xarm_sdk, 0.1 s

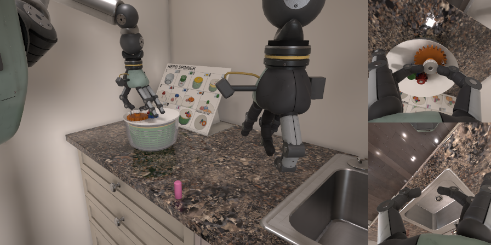R 564 41 200, -2 1 -100, -4 100 1, 30, tips 0 -25 129, 23 103 129, 0 22 131, -23 102 130. L 240 547 148, 0 0 -100, -90 44 0, 23, tips 0 23 128, 23 -91 139, 0 -18 129, -23 -89 139. Base. Camera 436 -333 386, -3 95 -31, 100 3 -2
right.set_servo_cartesian([563.8, 40.9, 199.6, 179.5, -1.0, -177.7])
right.set_gripper_position(202)
right.move_thumb(0.0, -25.2, 129.4)
right.move_index(23.0, 102.5, 129.0)
right.move_middle(0.0, 22.4, 130.8)
right.move_ring(-23.0, 101.5, 130.2)
left.set_servo_cartesian([239.7, 547.1, 147.9, -179.9, 0.0, -115.9])
left.set_gripper_position(158)
left.move_thumb(0.0, 23.0, 128.4)
left.move_index(23.0, -90.9, 138.7)
left.move_middle(0.0, -18.1, 129.4)
left.move_ring(-23.0, -89.4, 139.2)
base.move(0.0, 0.0, 0.0)

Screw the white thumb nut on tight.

right.set_servo_cartesian([564.0, 41.0, 199.5, 179.5, -1.0, -177.7])
right.set_gripper_position(206)
right.move_thumb(0.0, -25.1, 129.5)
right.move_index(23.0, 102.8, 129.2)
right.move_middle(0.0, 22.6, 130.9)
right.move_ring(-23.0, 103.0, 128.8)
left.set_servo_cartesian([239.6, 546.7, 147.8, -179.9, 0.4, -138.9])
left.set_gripper_position(57)
left.move_thumb(0.0, 17.2, 126.3)
left.move_index(23.0, -87.9, 140.7)
left.move_middle(0.0, -11.6, 126.5)
left.move_ring(-23.0, -82.4, 143.2)
base.move(0.0, 0.1, 0.0)
